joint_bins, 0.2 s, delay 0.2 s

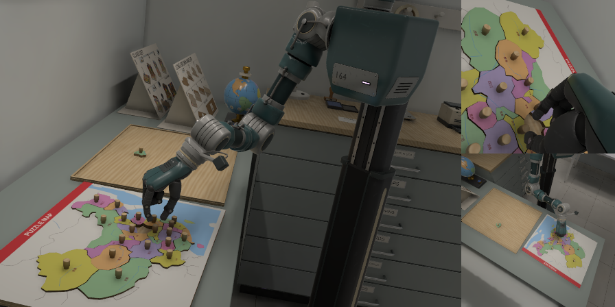R joints 16 12 -26 97 -8 -75 38, 565 -103 61, 4 -4 -100, 98 -19 5, 8, tips 15 31 124, 15 63 125, 7 44 66, -10 42 59, -22 41 53. Torso joints 778. Base. Camera 1080 677 564, -63 -70 -33, -76 63 14

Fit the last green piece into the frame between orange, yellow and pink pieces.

116 131 140 140 117 118 143 24 128 128 128 128 128 128 128 128 128 128 127 129 129 127 130 128 128 128 128
